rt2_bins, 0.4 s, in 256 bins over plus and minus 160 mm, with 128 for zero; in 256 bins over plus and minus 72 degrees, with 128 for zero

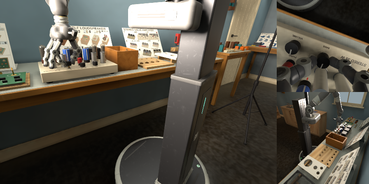R 460 282 919, 0 0 -100, -3 100 0, 20, tips 0 -23 175, 30 94 176, 0 21 177, -30 94 176. Base. Camera -289 625 1086, 57 -71 -41, -77 -64 4

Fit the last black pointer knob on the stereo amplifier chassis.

0 128 128 125 128 128 128 246 128 128 128 128 128 128 128 128 128 128 128 128 128 128 128
